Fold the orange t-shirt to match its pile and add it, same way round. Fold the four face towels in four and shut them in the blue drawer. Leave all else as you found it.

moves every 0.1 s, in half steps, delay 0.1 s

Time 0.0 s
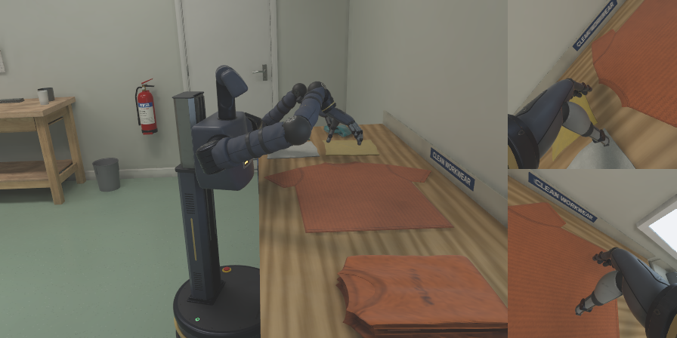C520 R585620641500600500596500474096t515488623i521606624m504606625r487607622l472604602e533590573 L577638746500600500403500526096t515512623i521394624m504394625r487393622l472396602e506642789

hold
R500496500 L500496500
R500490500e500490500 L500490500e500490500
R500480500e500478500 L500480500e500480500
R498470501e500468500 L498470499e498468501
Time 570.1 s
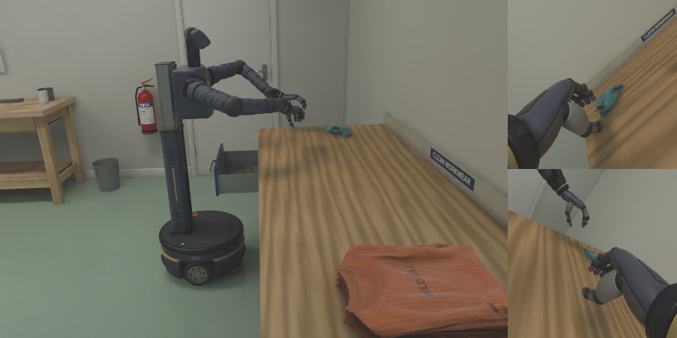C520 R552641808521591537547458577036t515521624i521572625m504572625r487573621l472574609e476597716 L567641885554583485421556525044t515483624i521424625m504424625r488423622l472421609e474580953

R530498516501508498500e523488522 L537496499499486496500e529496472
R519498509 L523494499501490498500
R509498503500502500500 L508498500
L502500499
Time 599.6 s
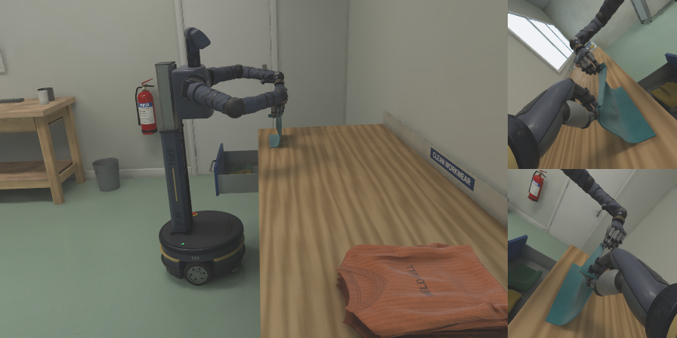C520 R524633815493592539500461592000t516543623i521557625m504555624r487552621l472553609e476599717 L533629871504592462500538592003t515460623i521440625m504444624r488447622l472445609e471586956

R540524501495502491500 L533528498503498497500
R540526501496502493500 L534530500503498495500
R540528501496504493500 L534530500505498494500
R539528499495504491500 L533532498505498494500
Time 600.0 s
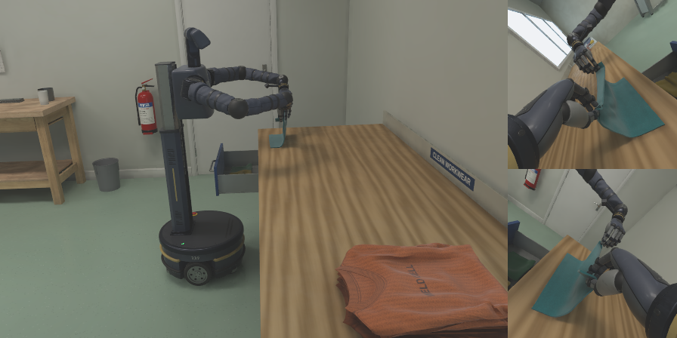C520 R534639815499593536500464593000t516543623i521557625m504555624r487552621l472553609e480601721 L541635871507593465500535593003t515460623i521441625m504444624r488447622l472445609e475589952

R539526499495504491500e513502517 L533530498505498494500
R537528499495504491500e513502517 L531530499505498494500
R534526500495502491500e511504516 L529528500505498494500
R530524501496502493500 L525526501503498495500
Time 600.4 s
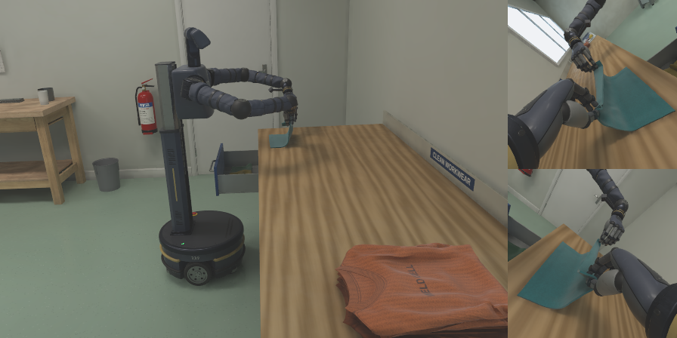C520 R543645814506594533500467595000t516543623i521557625m504555624r487552621l472553609e483602725 L548642871511594468500532595003t515460623i521441625m504444624r488447622l472445609e480592948

R523516499 L519520501
R513510500499500496500 L513512500501500498500
R506506500
L500500500
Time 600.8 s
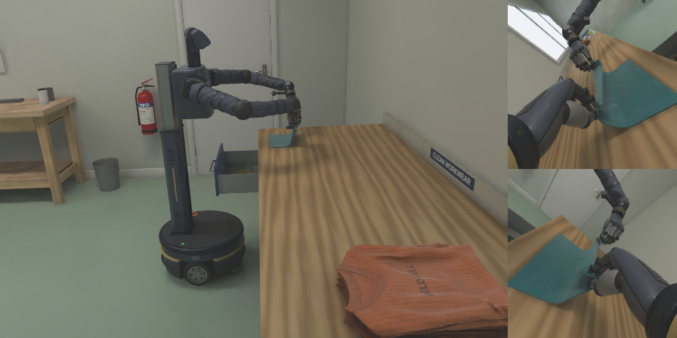C520 R548649815509595531500469595000t516543623i521557625m504555624r487552621l472553609e485604728 L553647871513594469500531595003t515460623i521441625m504444624r488447622l472445609e482594946

hold
R498498499
hold
L498500499
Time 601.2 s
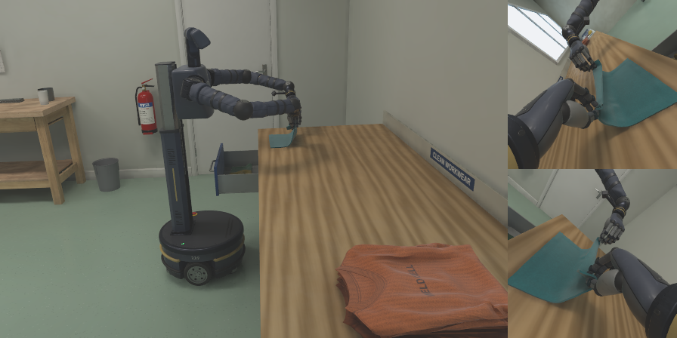C520 R548649815510595531500469595000t516543623i521557625m504555624r487552621l472553609e485604729 L553647871514594470500531595003t515460623i521441625m504444624r488447622l472445609e482594945

R498500499499502498500 L493500498501498498500
R493500496498502494500 L487500498503498495500
R486502494497504489500 L474502495502498493500
R481506493493506485500 L463506494503496489500
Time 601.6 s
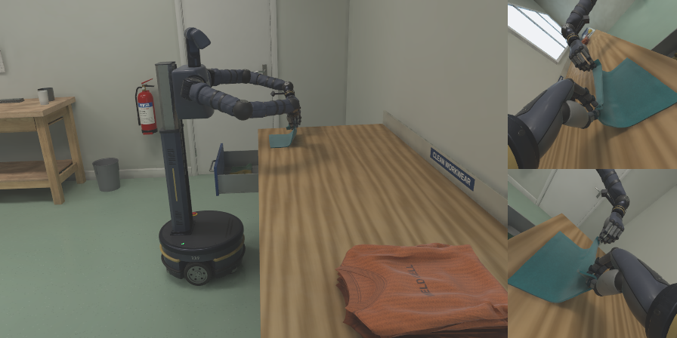C520 R547649814512595530500470595000t516543623i521557625m504555624r487552621l472553609e484604727 L552647871516594471500530595003t515460623i521441625m504444624r488447622l472445609e481594947

R475510495494504487500 L458510494502496487500e467488531
R472514496498502492500 L457512494502496487500
R472520498498500494500 L458514494503496489500
R472524498497500497500 L459518496503498491500
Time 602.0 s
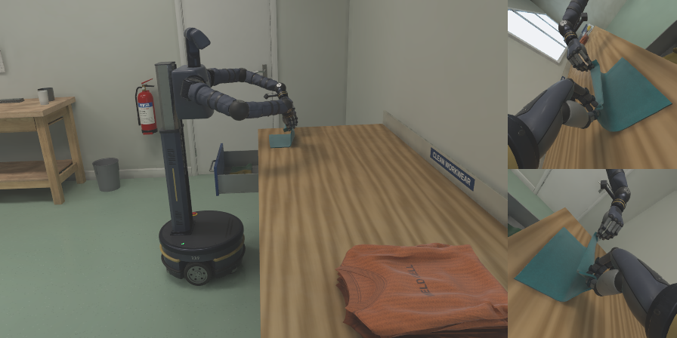C520 R543651813521594526500473596000t516543623i521557625m504555624r487552621l472553609e480603722 L544649870525593473500528596002t515460623i521441625m504444624r488447622l472445609e475592953

R468528499497500497500 L461524497504500493500
R468528499497502497500e485498486 L463530496502498493500
R468528499497502497500e488496487 L465534496503498495500
R471526500497500497500 L466534498503500495500
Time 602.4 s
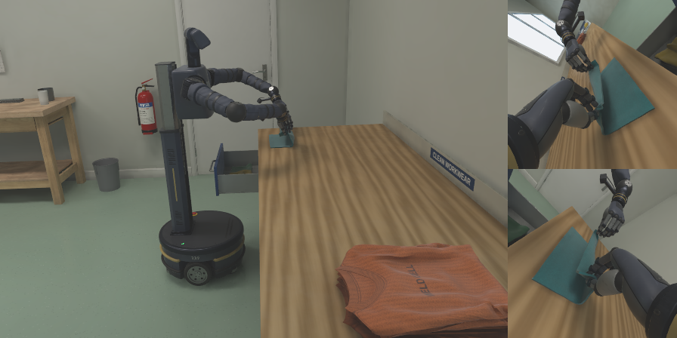C520 R536657812524594524500475597000t516543623i521557625m504555624r487552621l472553609e476604719 L536654869531592476500525597002t515460623i521441625m504444624r488447622l472445609e469592956

R473528500498500499500 L466532500503500497500
R473526500496500501500 L466530500504500499500
R471526500496500501500 L465532500506500498500
R473526500496500499500 L467532502506500500500
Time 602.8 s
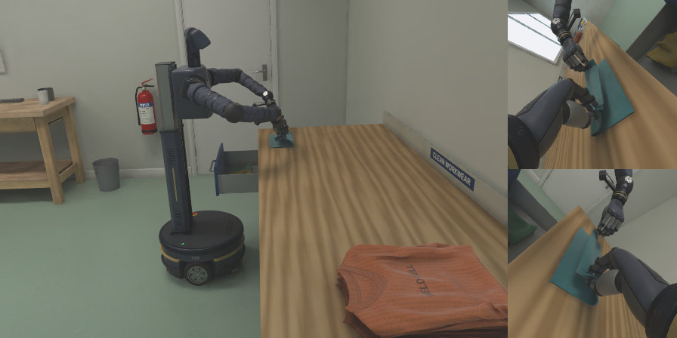C520 R530663812525594522500478597000t516543623i521557625m504555624r487552621l472553609e474604717 L528661868534592478500523597002t515460623i521441625m504444624r488447622l472445609e467593958

R475524501496500499500 L471528500504500501500
R479520500 L475526499e502494499
R485516500498500501500 L481520499502500499500e504490499
R490510501 L489510499504500499500e502496499
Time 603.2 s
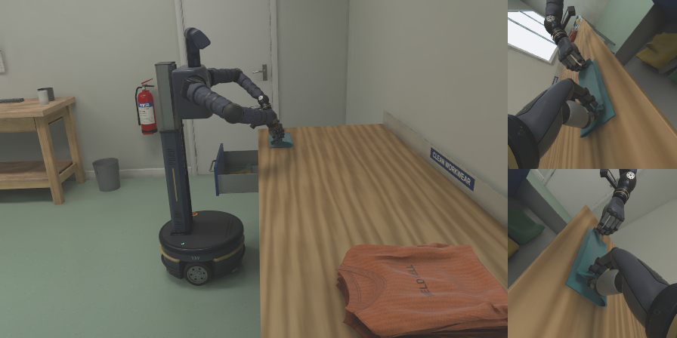C520 R525668812526595519500480598000t516543623i521557625m504555624r487552621l472553609e473605716 L522668869534592481500520598002t515460623i521441625m504444624r488447622l472445609e466593959

R494506502 L494506500
hold
hold
R500498500
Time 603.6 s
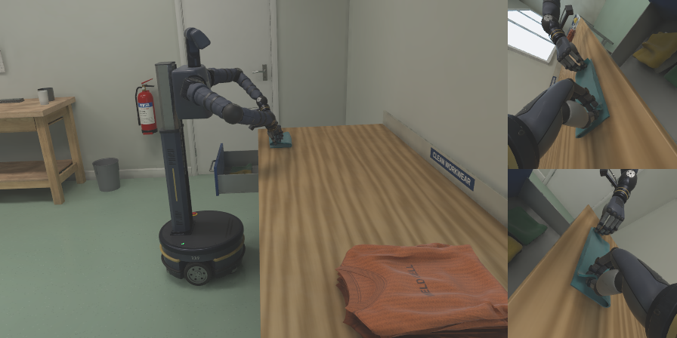C520 R523670813525595519500481598000t516543623i521557625m504555624r487552621l472553609e473605716 L520670869534592483500518598002t515460623i521441625m504444624r488447622l472445609e466592958

hold
R498498499 L496500501
R494500500 L494500500
R494500500 L494498500
R494498500 L496498501i500504499
R497498497t500508497i499494498m501499500r500502500l500502500 L497498503t501499499i500503499m500499500r500499500l500499500
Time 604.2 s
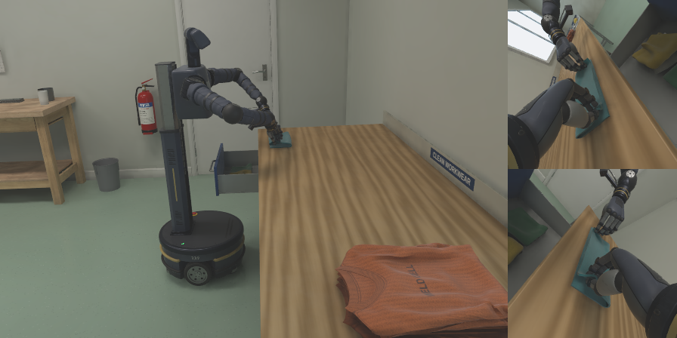C520 R523670812525595519500481598000t516543623i521557625m504555624r487552621l472553609e473605716 L519670869534592483500518598002t515460623i521441625m504444624r488447622l472445609e466592959

R500498494t499498500i499500500m500502501r500506500l500506500 L497498505t500505501i500499500m500496501r500494500l500494500
R500496492t499488501i500506500m500508501r500511500l500509500 L500496506t500509501i500496500m500493501r500492500l500493500
R500496492t499491501i500503500m500505500r500507500 L500496508r500492500l500493500
R500496492t500486501i500510500m500510500r500510500l500508500 L500496508t500509501i500493500m500493500r500491500l500492500
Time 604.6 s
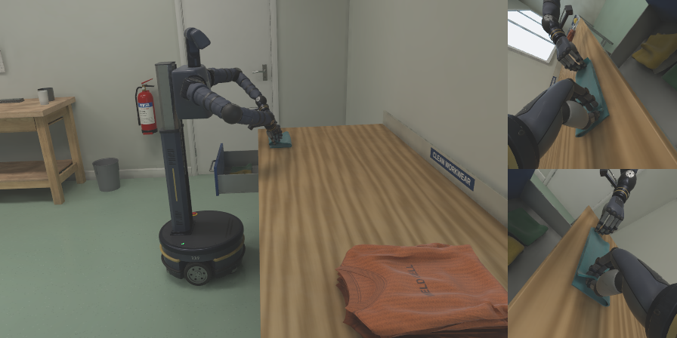C520 R522669811525595519500481598003t515540623i521558625m504558625r487557621l472559609e472605715 L519669869534592483500518598009t515464624i521439625m504440625r488442622l472440609e465592959

R500496494t500495500i500504500m500503500r500504500 L500496506t500505500i500497500m500497500r500495500
R498496494t500492500i500508500m500507500r500508500l500509500 L500496506t500507500i500495500m500494500r500493500l500492500
R498496492t500497500i500503500m500503500r500503500l500505500 L500496508t500504500i500498500m500497500r500497500l500496500
R499494490t500495500i500505500m500505500r500505500l500505500 L500496515t500504500i500496500m500496500r500496500l500496500
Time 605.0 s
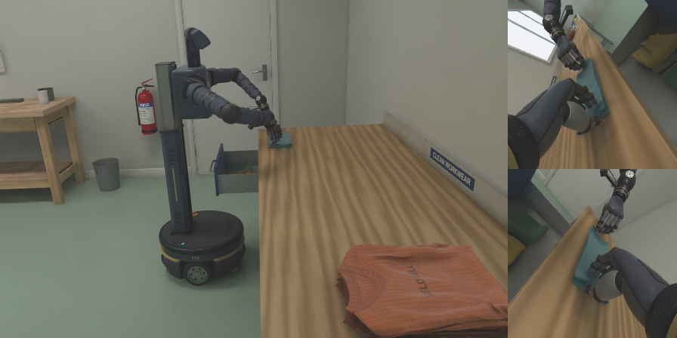C520 R522668810525595519500481598022t515528624i521566625m504565625r487566621l472567609e471605714 L519668871534592483500518598023t515472624i521434625m504434625r488433622l472431609e463592960

R500490485e496488495 L501494523t500503500i500497500m500497500r500497500l500497500
R501482477i500502500l500502500 L501488531t500504500i500496500m500496500r500496500l500496500
R500474466t500496500i500503500m500504500r500504500l500504500 L502478533501500502500
R502472458501498504500t500495500i500504500m500504500r500504500l500505500 L505456517500502508500
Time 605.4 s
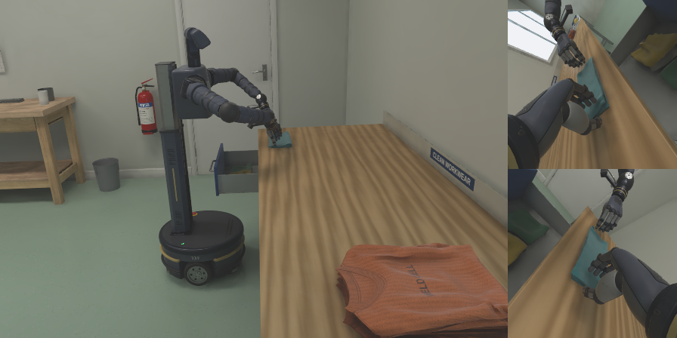C520 R522666806525595518500481598031t515524624i521570625m504570625r487570621l472572609e469602712 L519667876534592483500518598032t514477624i521429625m504429625r488429622l472427609e459592963

R506470452502498508500 L510438497502502514500t501502500i500498500m500499500r500499500l500499500e510474497
R512470450502498508500r500502500 L512446484505502515500i500499500r500499500e528472488
R514470450505498509500 L513464475506502513500
R517472451505498509500 L513480467505502511500
